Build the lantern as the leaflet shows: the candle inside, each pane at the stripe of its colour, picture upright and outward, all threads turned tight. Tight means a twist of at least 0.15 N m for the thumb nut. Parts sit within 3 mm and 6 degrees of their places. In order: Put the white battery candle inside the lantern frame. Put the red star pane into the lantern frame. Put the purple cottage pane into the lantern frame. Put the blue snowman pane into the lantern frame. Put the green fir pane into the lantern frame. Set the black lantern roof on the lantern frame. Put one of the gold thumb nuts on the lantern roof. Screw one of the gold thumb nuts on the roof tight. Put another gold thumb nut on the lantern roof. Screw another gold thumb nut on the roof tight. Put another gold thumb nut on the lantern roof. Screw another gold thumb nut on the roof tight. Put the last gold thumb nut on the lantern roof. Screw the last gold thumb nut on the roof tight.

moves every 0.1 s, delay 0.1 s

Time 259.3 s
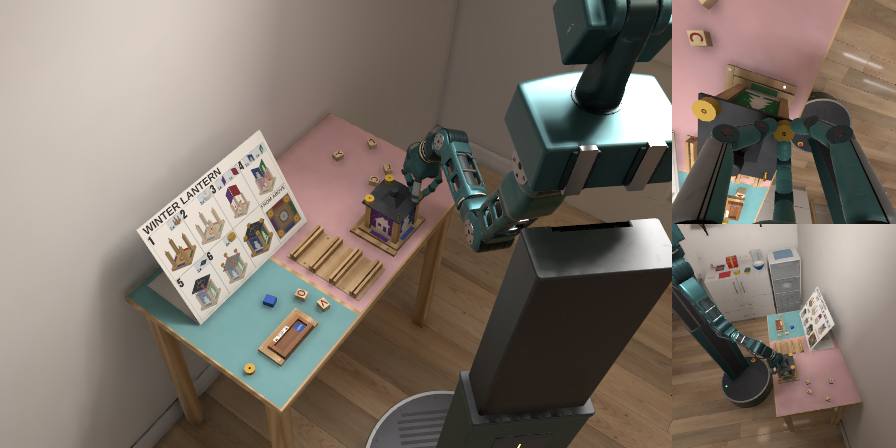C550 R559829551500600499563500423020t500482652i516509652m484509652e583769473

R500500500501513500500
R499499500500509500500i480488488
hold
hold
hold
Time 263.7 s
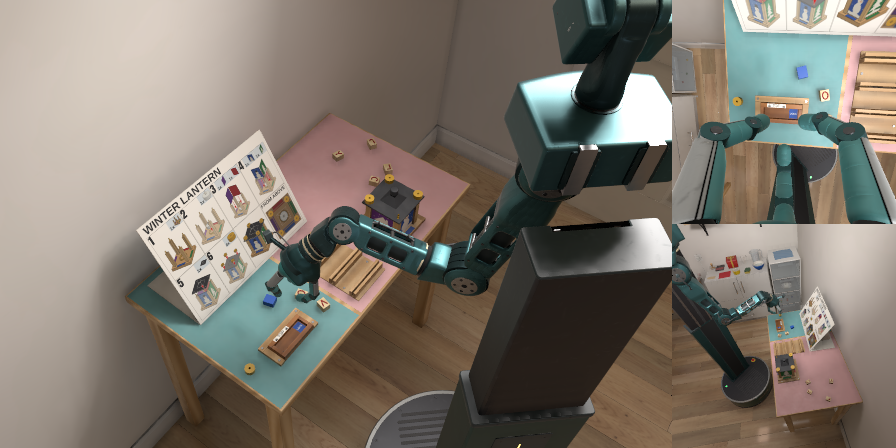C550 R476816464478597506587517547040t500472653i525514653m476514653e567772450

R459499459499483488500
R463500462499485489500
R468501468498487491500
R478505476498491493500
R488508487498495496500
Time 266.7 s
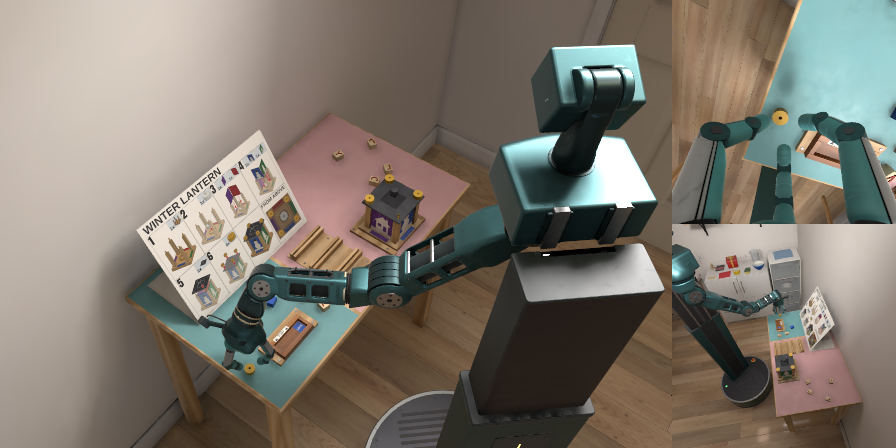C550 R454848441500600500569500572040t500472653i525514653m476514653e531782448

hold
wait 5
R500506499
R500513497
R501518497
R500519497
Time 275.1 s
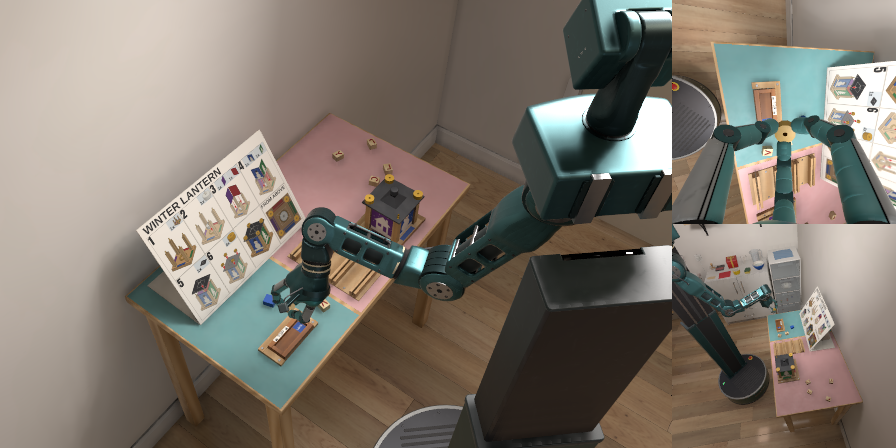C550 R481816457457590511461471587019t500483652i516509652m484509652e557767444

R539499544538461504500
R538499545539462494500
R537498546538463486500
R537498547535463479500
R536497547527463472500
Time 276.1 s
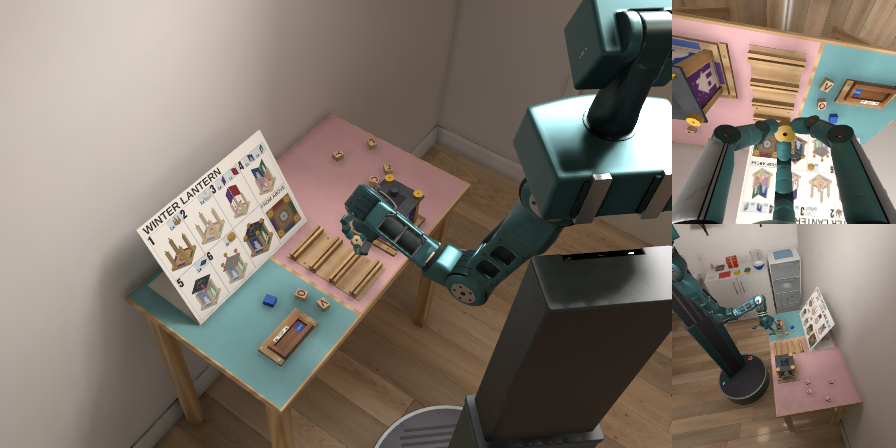C550 R517814501473594520417487446019t500483652i516509652m484509652e572772444

R538497548503452483500
R538496547501452485500
R534497544499456488500
R529499539497461490500
R523501533497468493500
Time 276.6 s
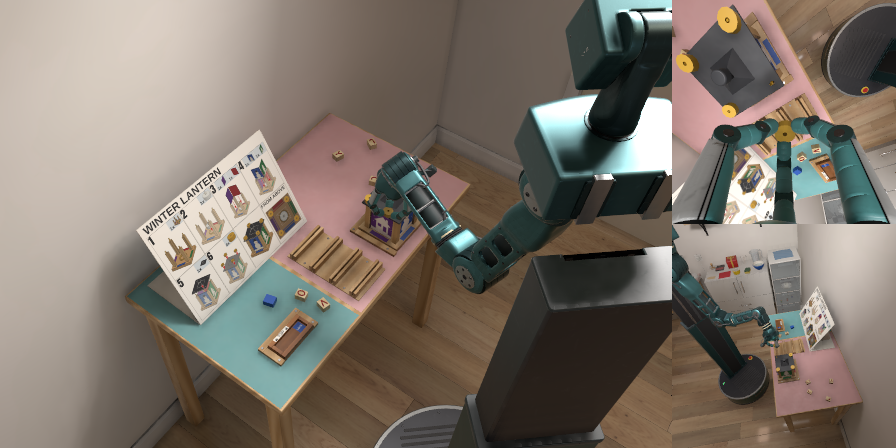C550 R538813525494600505489504401019t500483652i516509652m484509652e576771451

R518504526497474495500
R511509515498485497500
R505513506500494499500
R501510500
hold
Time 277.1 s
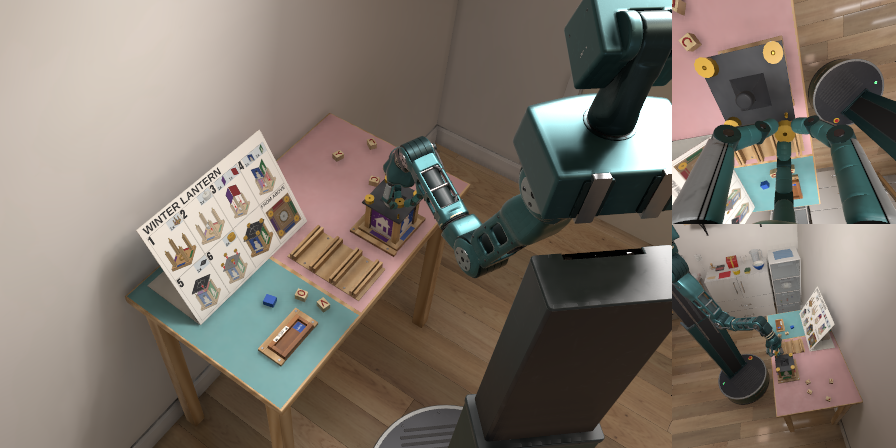C550 R545818534500600499520499402019t500483652i516509652m484509652e577769458

hold
hold
hold
hold
hold
hold
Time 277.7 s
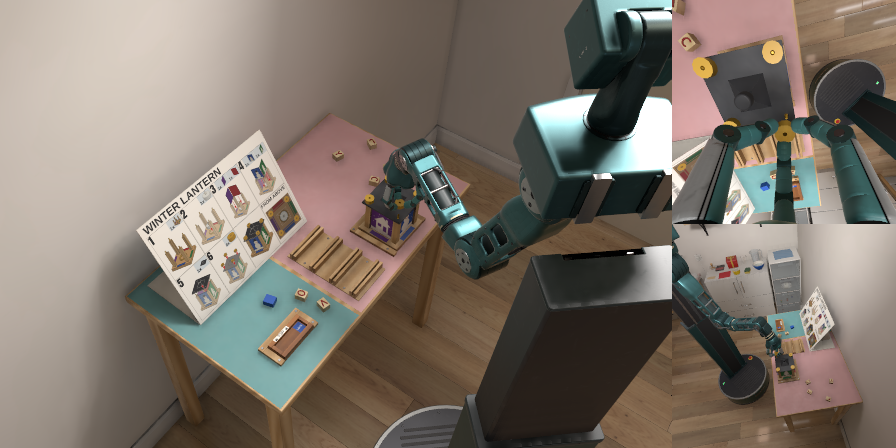C550 R545818534500600500520500402019t500483652i516509652m484509652e577770458

hold
R500500499
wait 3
R500506499
R500513499
R501516498
R501515499
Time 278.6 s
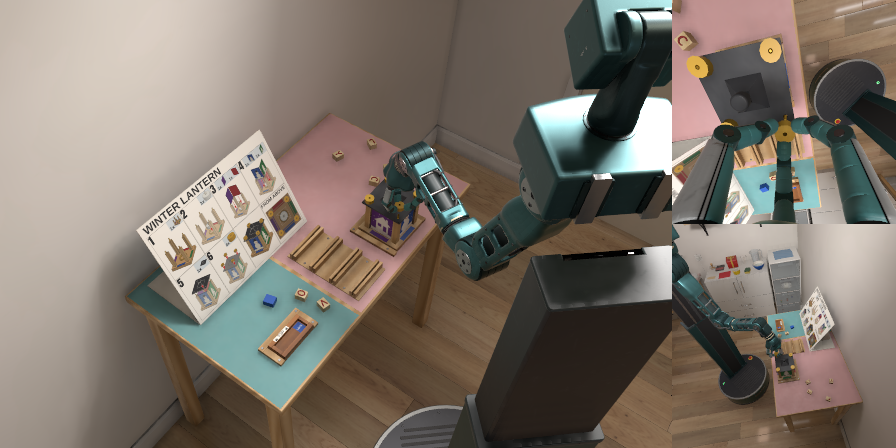C550 R545820533500600500520500402019t500483652i516509652m484509652e578770457

R500512499
R500509500
R500507500
R500505500
R500503500
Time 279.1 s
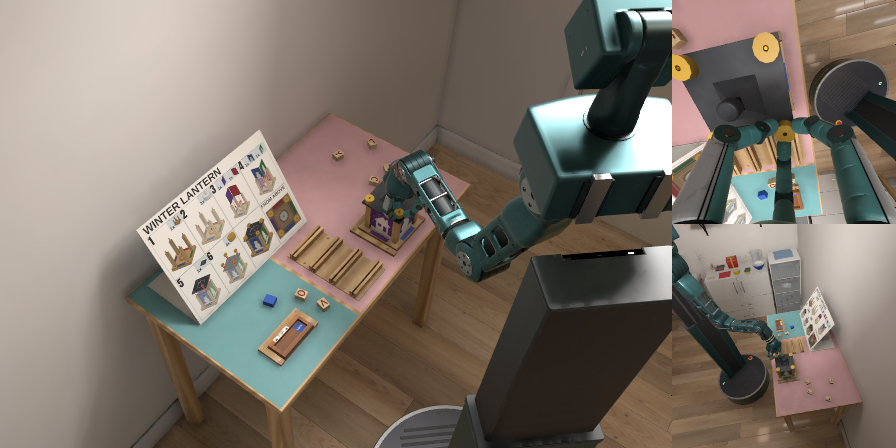C550 R545826533500600500520500402019t500483652i516509652m484509652e578770457

hold
hold
hold
R500502500500501500500
R500503500500503500500
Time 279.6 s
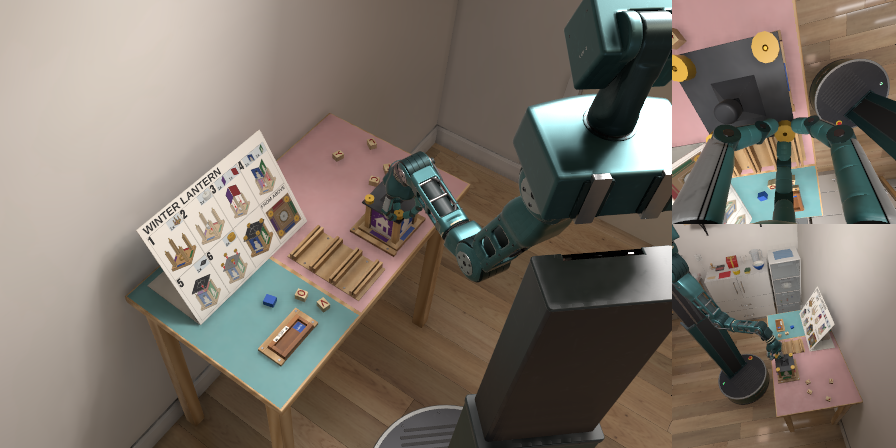C550 R545827533500600500519500402019t500483652i516509652m484509652e578770457

R500503500500510500500
R500502500500520499500
R500501499500536499500
R501501499500549500500
R501502499500558500500
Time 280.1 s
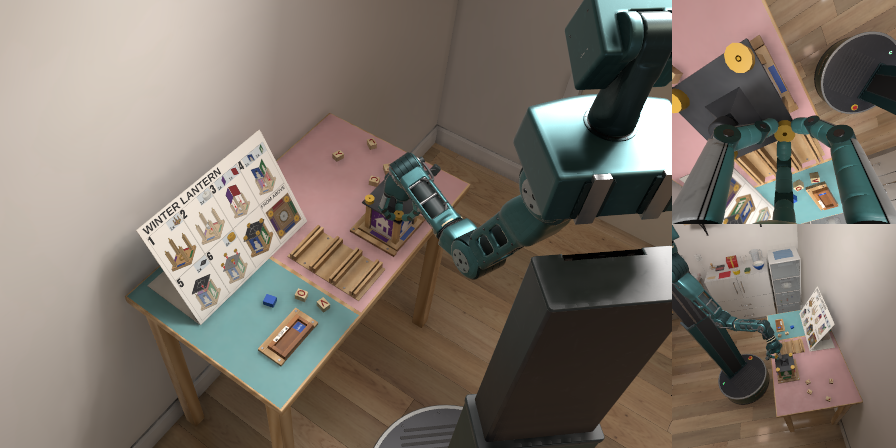C550 R545828533500600500482500402019t500483652i516509652m484509652e576769458

R501501499500561500500
R500501499500562500500
R500501499500562500500
R500501499500562500500
R500501499499562500500
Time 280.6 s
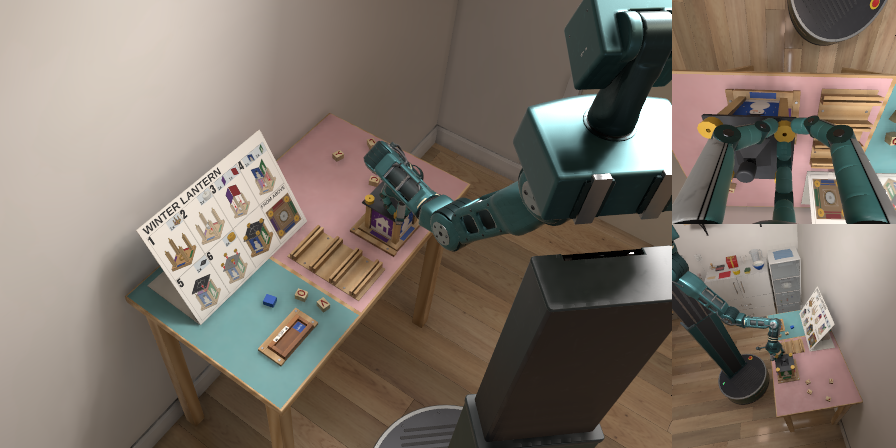C550 R545828533499600501405500469019t500483652i516509652m484509652e565762470

R500501499499561501500
R500501499499561501500
R499501499499562501500
R499501499499562501500
R499500499499562501500
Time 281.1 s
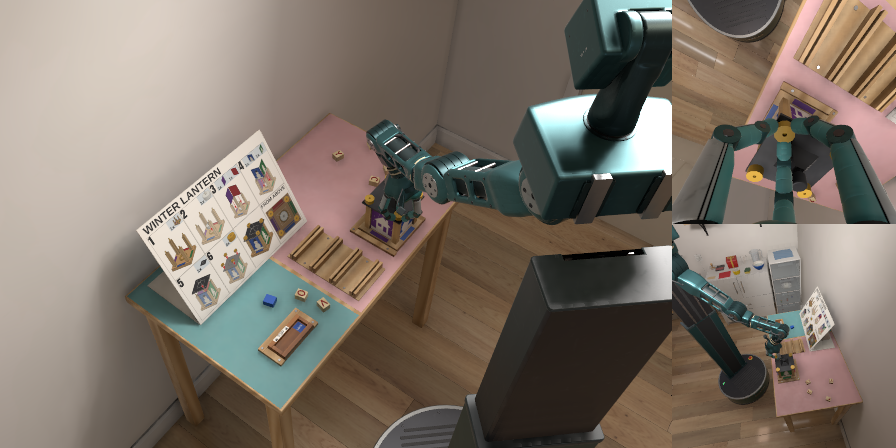C550 R545828532500600502421499561019t500483652i516509652m484509652e560746488

R499500499499561501500
R499501500500561501500
R499501500500561501500
R499501500500562502500
R499501500500562502500
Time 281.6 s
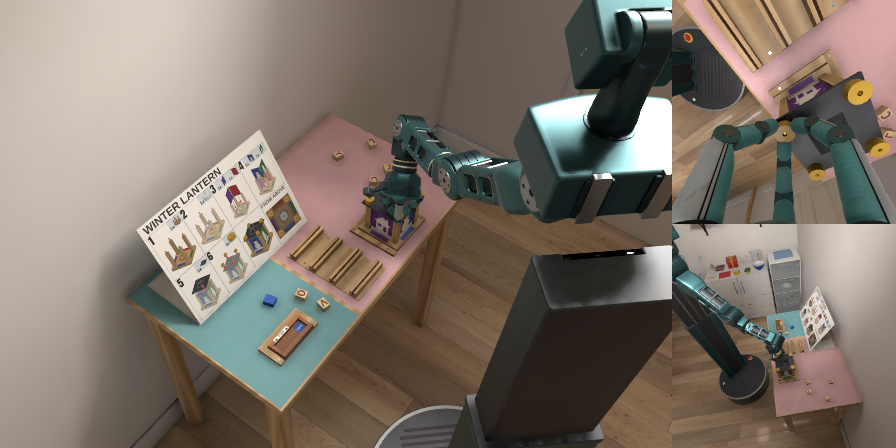C550 R545828532501600501528499596019t500483652i516509652m484509652e569747491

R499501500500562501500
R499501500501562501500
R499501500501562501500
R500501500501561501500
R500501501501562501500
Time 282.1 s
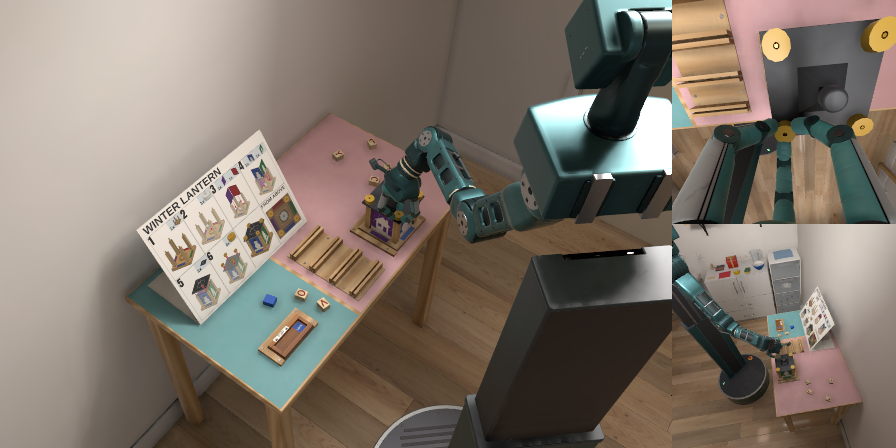C550 R545828532500600500598500520019t500483652i516509652m484509652e579763474

R500501500501562501500
R500500500502559500500
R500501500502556500500
R500500501502541500500
R500500501502520500500
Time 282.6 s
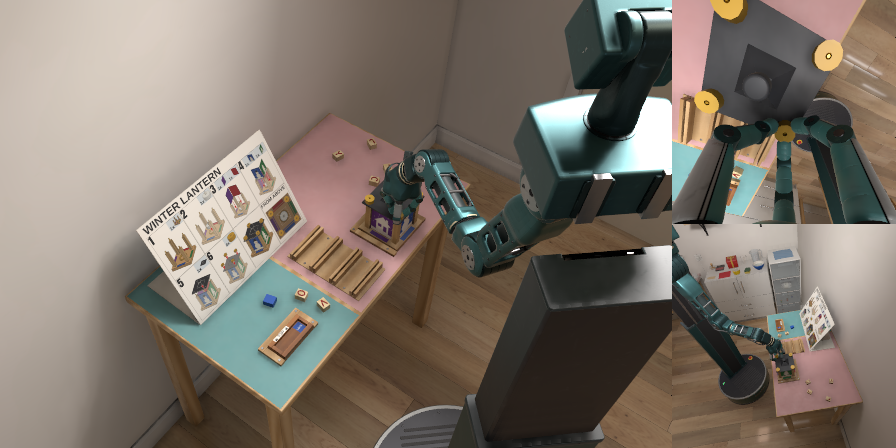C550 R545828533500600500574500432019t500483652i516509652m484509652e581770459

hold
hold
Ri484492491m515491491
R500500500500498500500t500505497i492496496m508495496
R500499500500495500500t500499500i500500501m501500500
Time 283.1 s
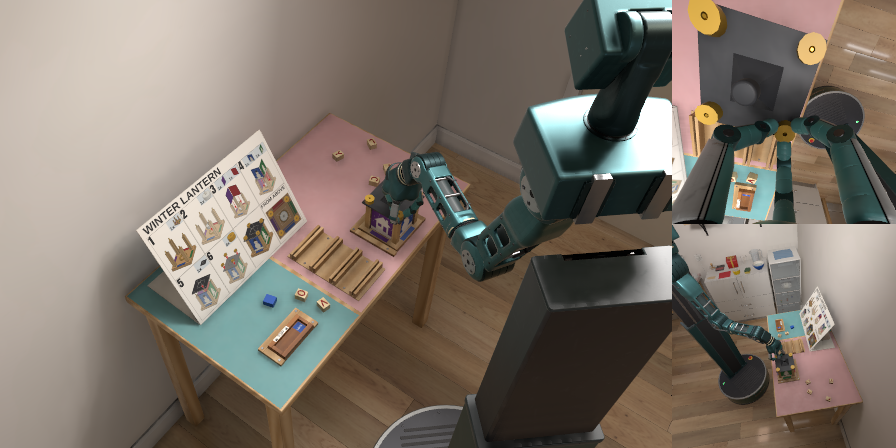C550 R545828533500600501561501421019t500483652i516509652m484509652e580770457

R500498500500486500500i501500500m499501500
R500497500500474499500t500499500i501501500m498501500
R500497500500459499500t500498500i501501499m498501500
R500497500500447500500t500497500i502501500m497502500
R501497501500441500500t500494500i504502500m496502500
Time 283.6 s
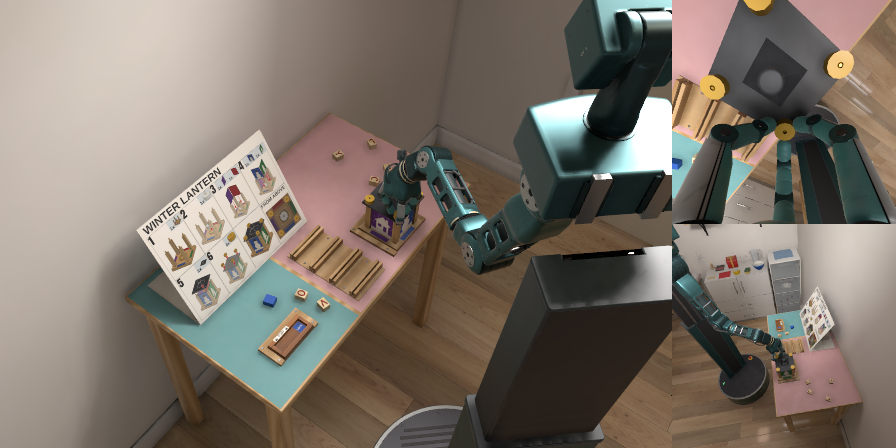C550 R545827532500600501589500455025t500480653i519511653m482510653e581769460

R500498502500439500500t500496500
R500499501500439500500i502501500
R500499500499439499500
R500499500499440499500
R500499501499439499500
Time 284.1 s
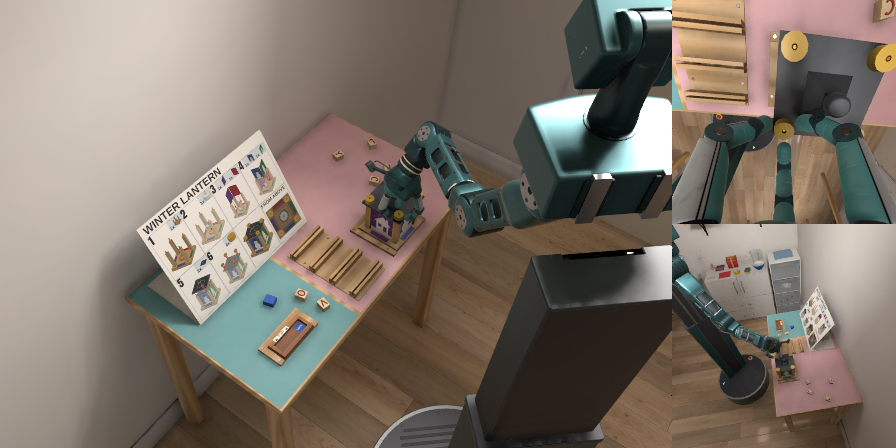C550 R545827533500600501582499557033t500476653i522513653m478512653e578761477

R500499500499439499500
R500499500499439499500
R500499500500439499500
R500499500500439499500
R499499499500439499500
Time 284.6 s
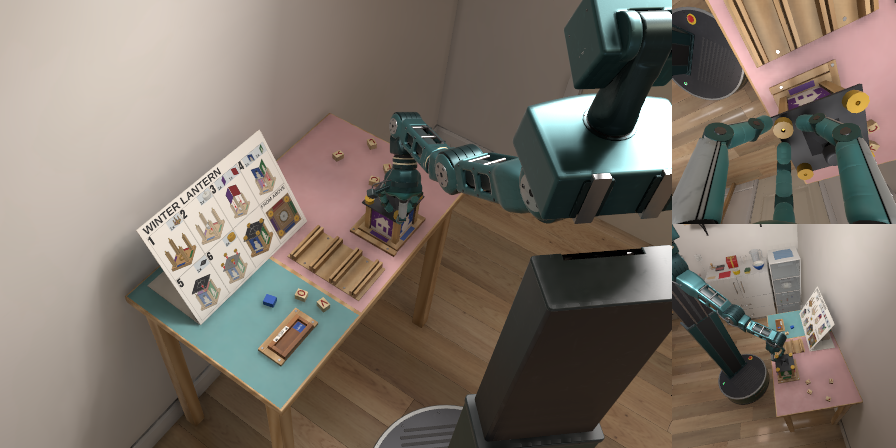C550 R545827533500600501489499599033t500476653i522513653m478512653e567745492

R499499500500439499500
R500500500500439499500
R500501500501439500500
R500501499501439500500
R500500499501439499500
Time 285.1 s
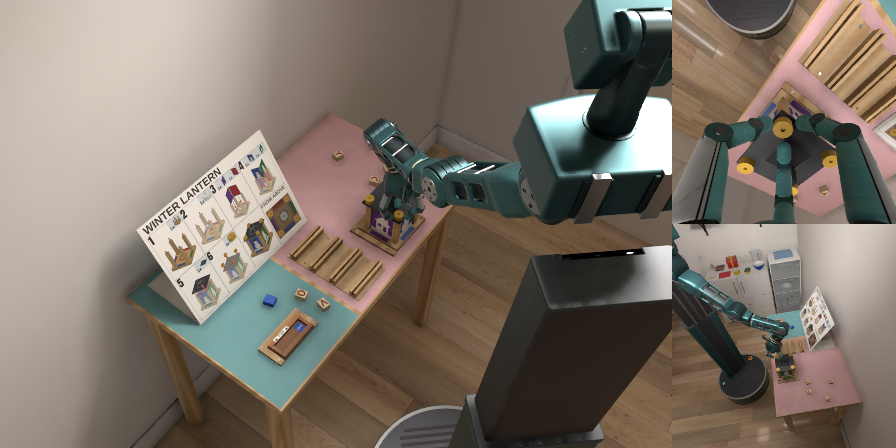C550 R545826533499600500407499538033t500476653i522513653m478512653e560748486

R500500500502439499500
R500501500502439500500
R500501500501439500500
R500501500501439500500
R500502500501439500500
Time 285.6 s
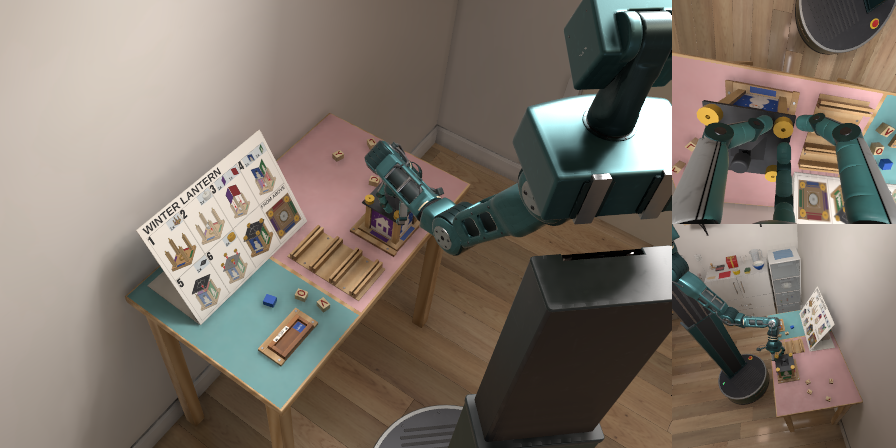C550 R545826533500600500416500445033t500476653i522513653m478512653e566763468

R501503500502440500500
R501502500502442501500
R500502500501445501500
R500501501501462501500
R500500501501483501500
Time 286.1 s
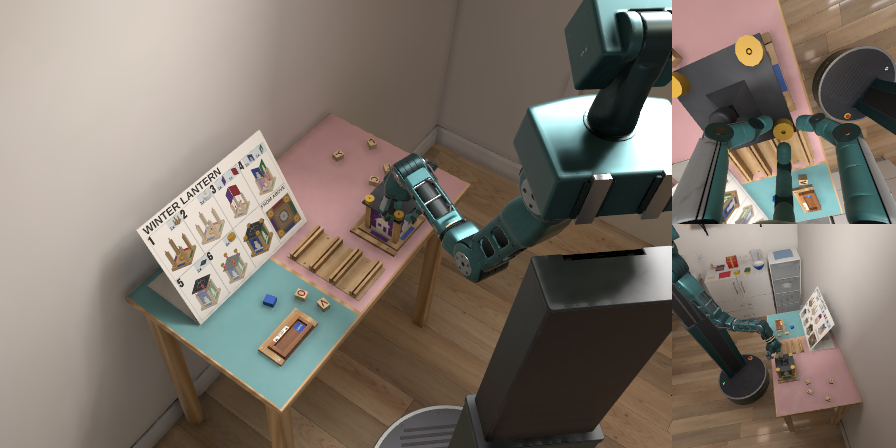C550 R545828532500600500512500401033t500476653i522513653m478512653e577770457

hold
hold
hold
R500501500500500500500
Rt500505500i495497500m504498500
R500501499500501500500
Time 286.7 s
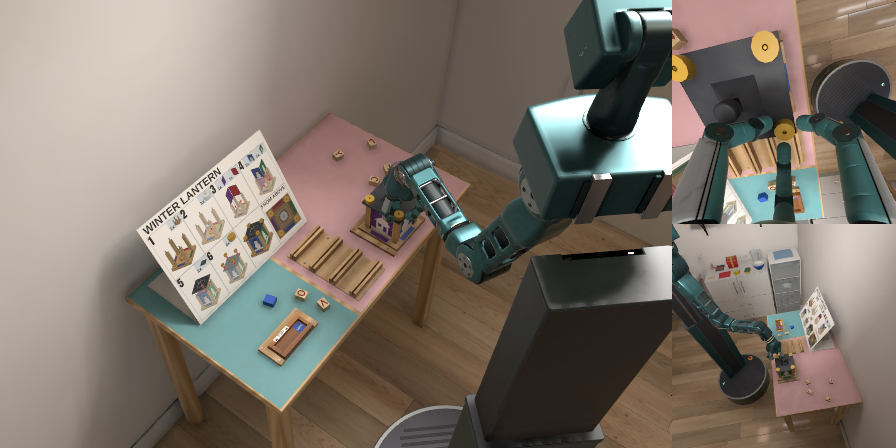C550 R545828533500600501520501402033t500476653i522513653m478512653e578771456

R500500499500503500500t500505500i495497500m504497500
R500500499500504500500t500506498i492496497m507496497
R500500499500506500500t500511495i486492493m514492493
R500500499500511500500t500508496i490494494m509495495
R500500500500519500500t500506498i493496497m506497498
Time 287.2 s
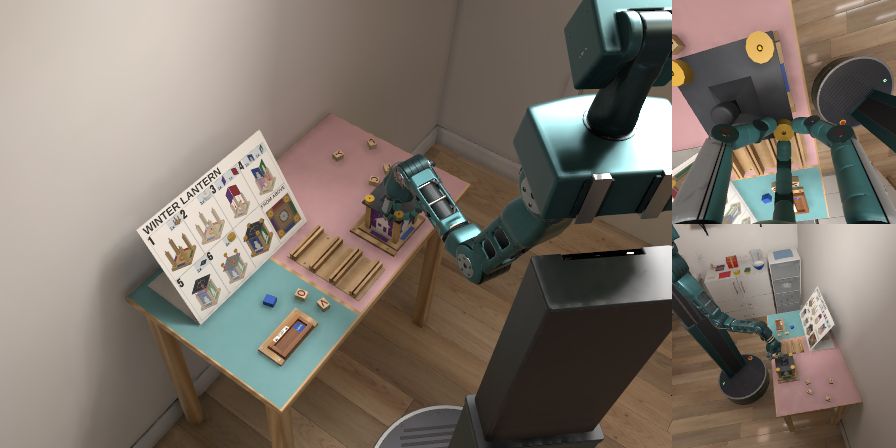C550 R545828532500600501514501401021t500481652i516509652m484509652e578771455

R500499500500529501500
R500499499499538501500t500507498i493496497
R499500499499548500500t500506497
R499500500499555500500t500506497i494496497
R499500500500558500500t500505498i495497498m504497498
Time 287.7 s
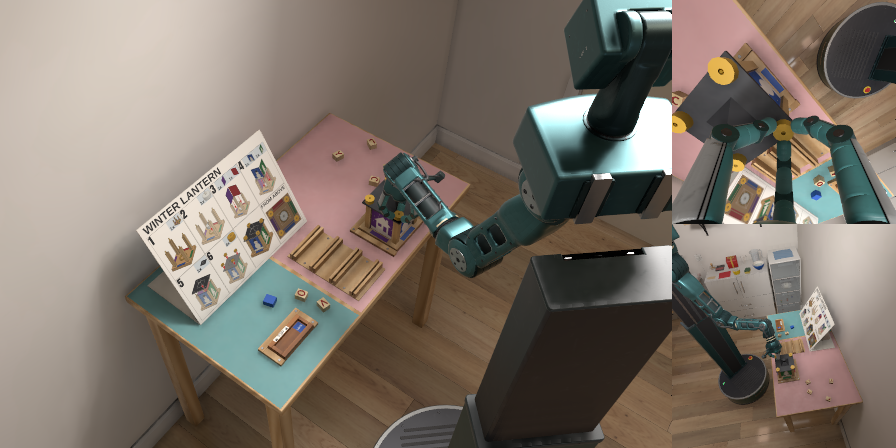C550 R545828532499600501460500409021t500481653i516509652m484509652e573768460

R499500499500559500500
R499500499499559500500i494496497
R500500500499559501500i495496498
R500500500499559501500i496497498m504497498
R500500500499558501500i496497498m504497498
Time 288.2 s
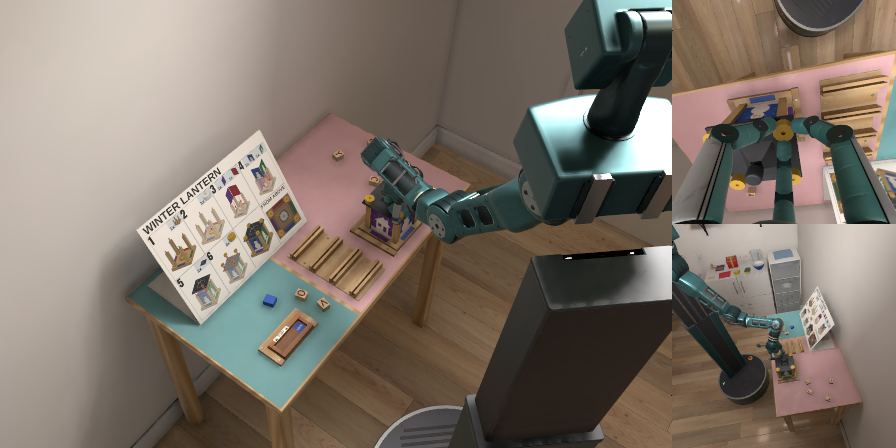C550 R545828532499600502403500478021t500481653i516509652m484509652e563758475

R500500500498558501500t500504498i497497498m503498498
R500500500499558501500m503498499
R500500500499559501500i497498499
R500500500499559501500t500506498i495496498m506496498
R500500500499559501500t500508497i491494496m509494496
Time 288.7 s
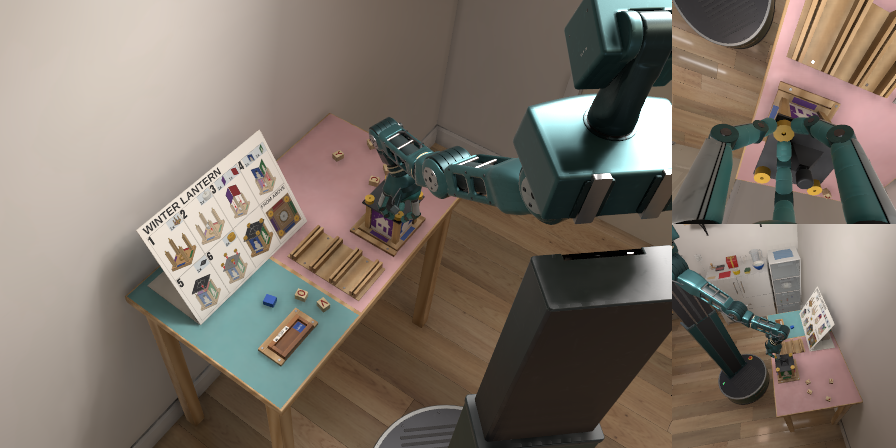C550 R545828532500600502431498572021t500481652i516509652m483510652e561743491

R500500500499558501500
R500500500500558501500t500507497i493495496m507495496
R500500500500558501500t500505498i495496497m505496497
R500500500500559501500t500504499i496497498m504497498
R500500500500558502500i496497498m504497498
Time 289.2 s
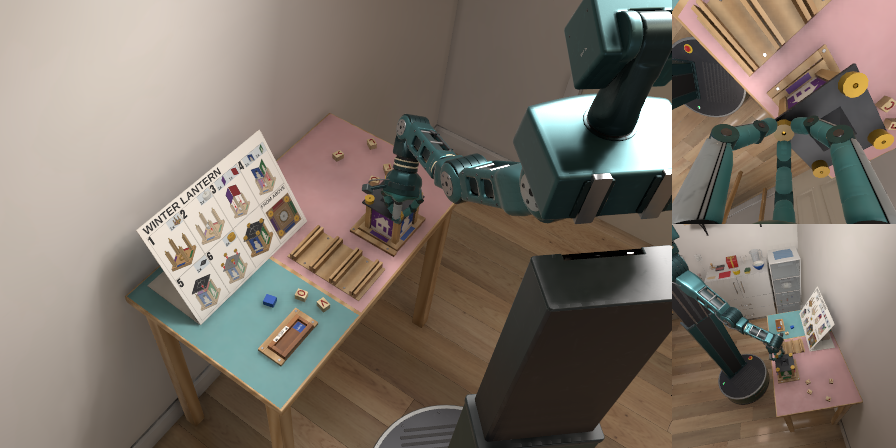C550 R545828533500600501537498593020t500482652i516509652m484509652e571751488

R500500499500558502500i496497498m504497498
R500501499500558501500t500504498i497497498m503497498
R500501499500559501500t500503499i498498499m502498499
R500500499500559501500t500502499i498498499m502498499
R500500499500558501500t500503499i497497499m503497499
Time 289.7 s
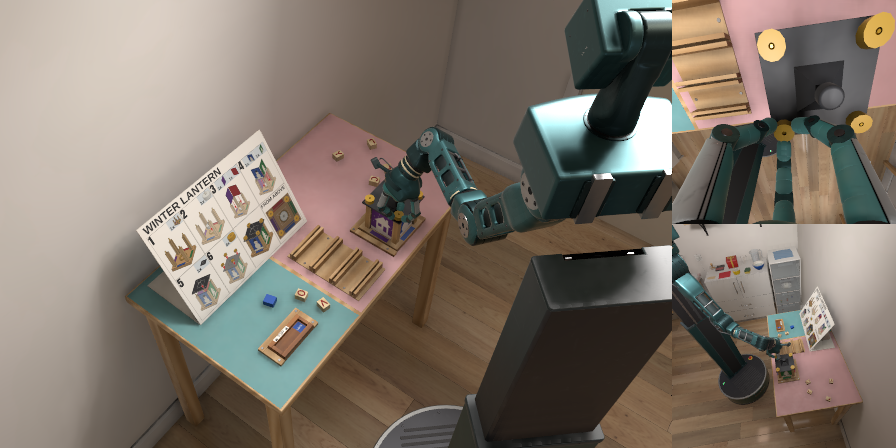C550 R545828533500600501599500516021t500481652i517510652m483510652e580764471

R500501499500558500500t500504498i496497498
R500501499500556500500i496497498
R500501499500549500500t500503499i497497499m502498499
R500500500501530500500i497498499m502498499
Ri496497498m503498498
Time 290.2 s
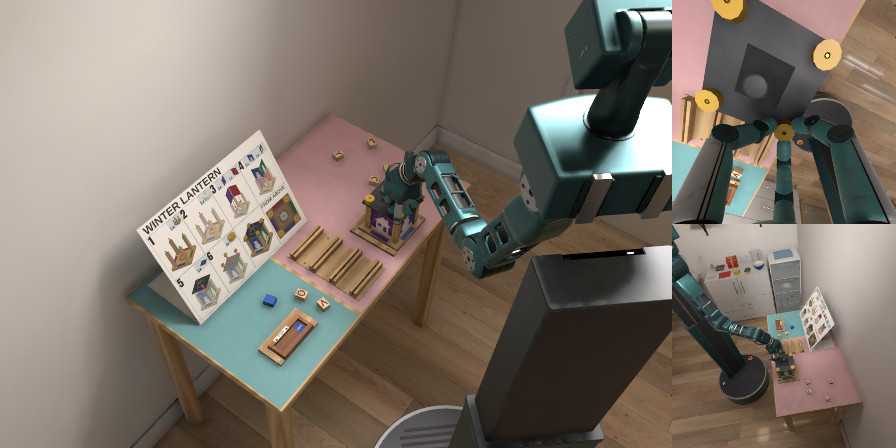C550 R545828532499600500574501432021t500481652i517510653m484509652e581770458

Ri496497498m502498499
Ri497497499m502498499
Rt500502499i498498499m501499500
R500500499500500500500i499498499
R500500499500499500500t500501500i499499500m501499500
R500500499500497500500t500501500i499500500m500500499
R500499500500490500500t500499500i501500500m499501500
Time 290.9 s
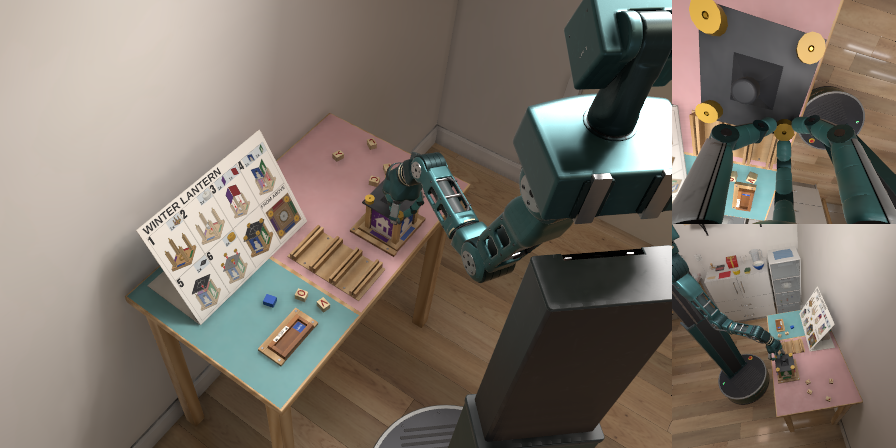C550 R545828532499600502561502421022t500481653i517510653m483510652e581771456

R500498500500480499500t500498500i501501500m498501500
R500498500499465499500t500497499i502501499m497501500
R501498500499451499500t500497500i503502500m497502500
R500498501500442500500t500497500i503502500
R500499501500439500500t500497500
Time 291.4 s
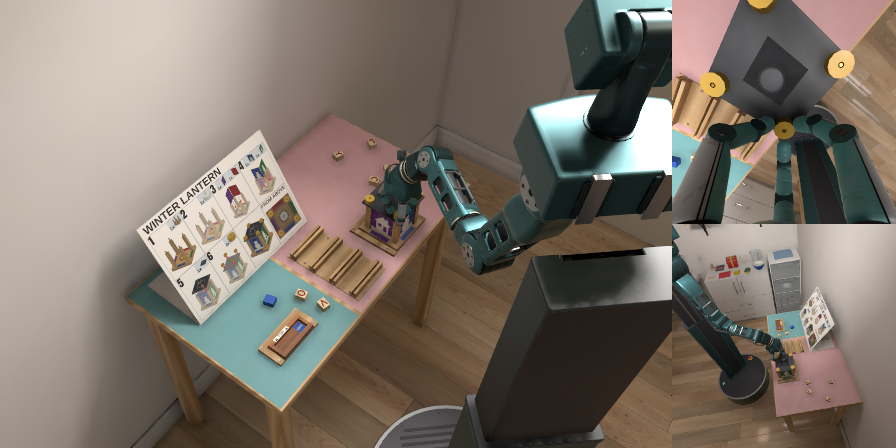C550 R545827532500600501586500448027t500478653i519511653m481511652e581769461

R500499501500439500500i501501500m499501500
R500499501499439500500
R500499501499439499500
R500499501499439499500
R500500500499439499500
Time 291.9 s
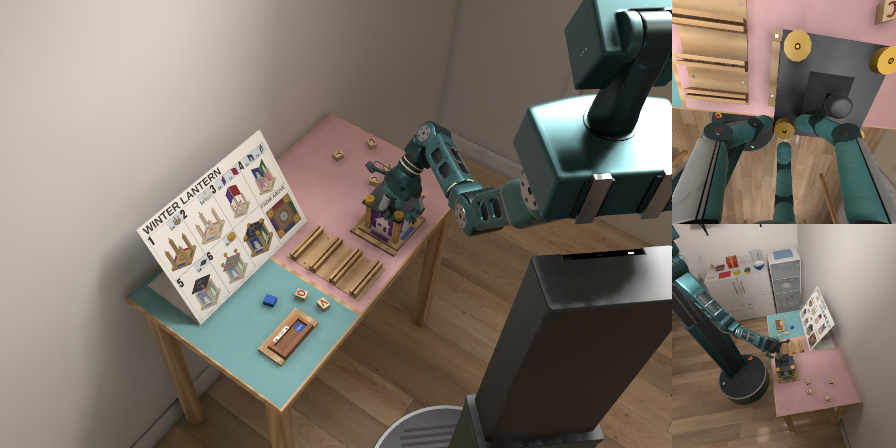C550 R545827532500600501587500550033t500475653i521512653m479512652e577759479

R500500500499440499500
R500499500500440499500
R499499500500439500500
R499499499500439499500
R499499499500439499500
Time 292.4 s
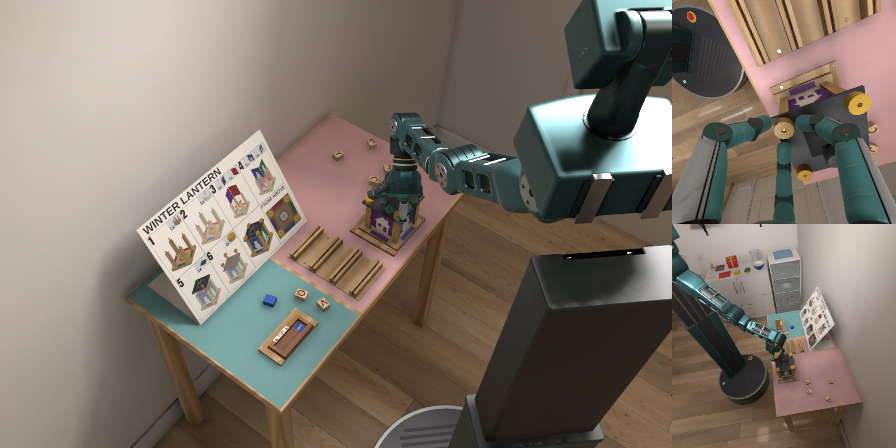C550 R545827533499600501487499599033t500475653i521512653m479512652e566744493

R500500500500439499500
R500500500501439499500
R500500500501439500500
R500500499501439500500
R500501500501439499500
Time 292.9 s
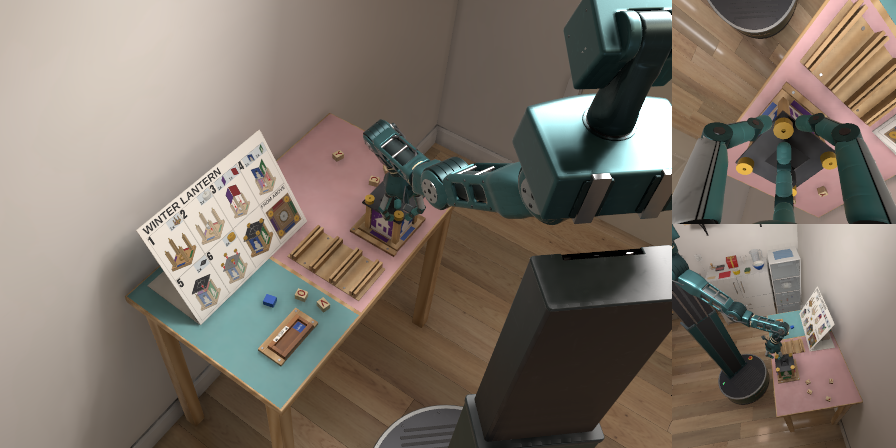C550 R545827533499600500407499536033t500475653i521512653m479512652e560750484

R500501499502439499500
R500501499502439500500
R500501499501439500500
R501501500501439500500
R501502500501439500500
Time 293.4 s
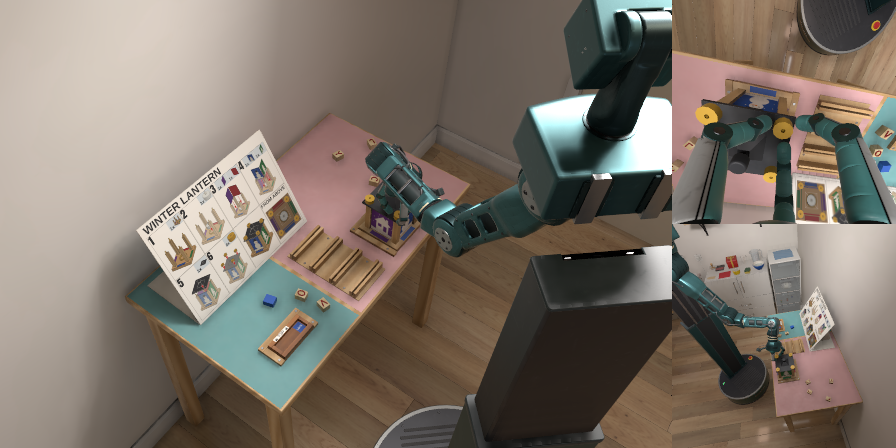C550 R545827532500600500424500435033t500475653i521512653m479512652e568764466

R501503500501441501500
R500503500501443501500
R500501501502454501500
R500500501502475501500
hold
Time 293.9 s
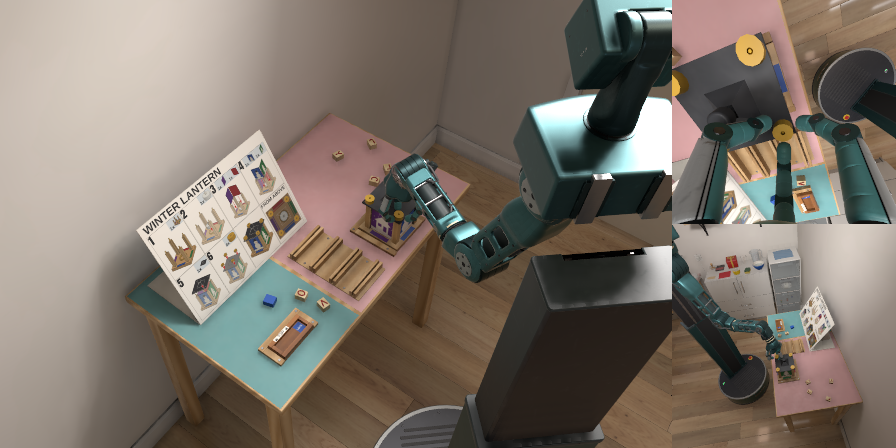C550 R545828532500600501513501401033t500475653i521512653m479512652e578770456

hold
hold
hold
R500500500499501500500t500503500i497498500m501499501
R500500500499502500500t500505500i495497500m504498501
R500500500500503500500t500505500m504498500
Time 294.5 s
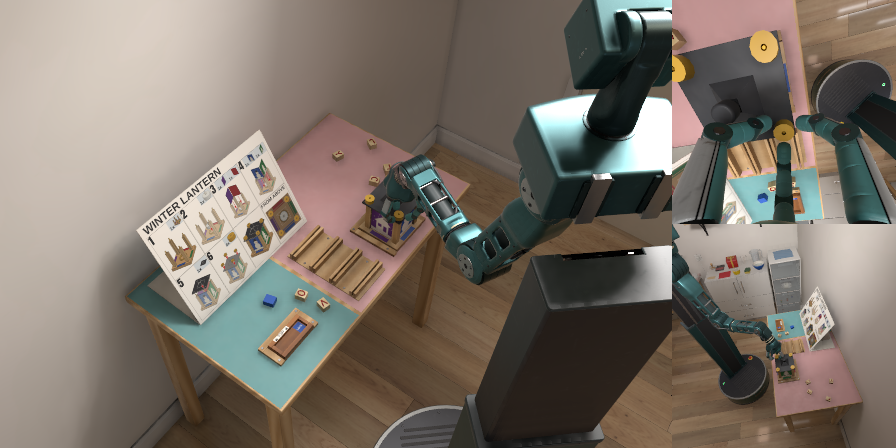C550 R545828532499600501519501402032t500475653i521512653m479512652e578771455

R500500499500505500500t500504499i494497498m505497498
R499500499500510500500t500513494i484491491m516491491
R499500500500516500500t500502500i499500500m501499500
R499499500500525500500t500503499i497498499m502499499
R500499500500535500500t500507498i491495496m508495497
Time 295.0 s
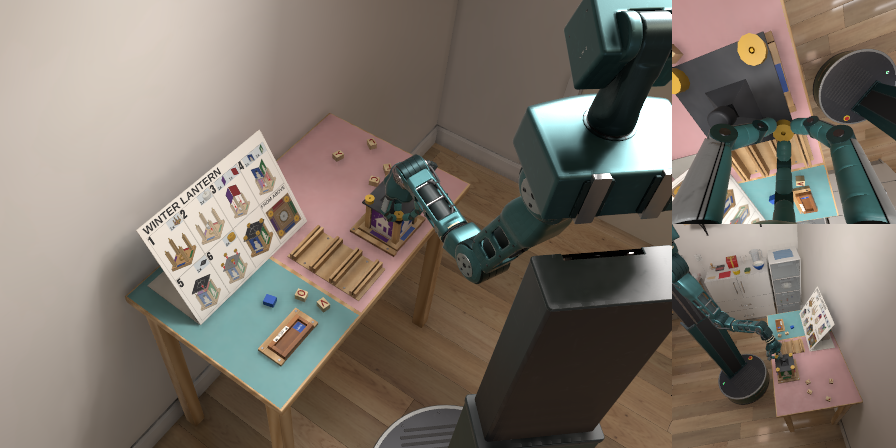C550 R545828532500600501505501400020t500481652i516509652m484509651e577770456

R500500500499546500500t500513494i484490491m515491492
R499500500499554500500t500511495i486492493m513493494
R499500500500558500500t500509496i490494495m510494495
R499500500500559500500t500507497i492495496m508495496
R500500500500559501500t500506498i493496497m507496497
